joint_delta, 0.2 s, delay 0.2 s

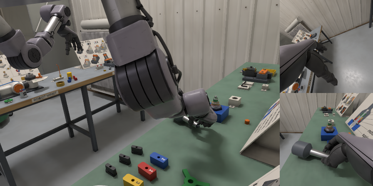R joints -26 21 87 3 -15 69, 347 -408 31, 36 39 -85, 73 -69 -1, 15, tips 14 29 124, 22 60 125, 5 59 124, -11 40 61, -27 38 55. L joints 22 -5 102 -5 -87 -1, 574 245 294, 0 0 -100, -100 0 0, 96, tips 15 12 123, 26 -105 124, 5 -106 125, -16 -106 122, -40 -102 103. Torso joints 645. Base. Camera -405 -444 455, 88 30 -36, 29 -95 -8

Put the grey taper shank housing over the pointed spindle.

R477517660435287514485t504535484i498480491m500483491r500500497l500500498 L500499500499501500500 B500500500
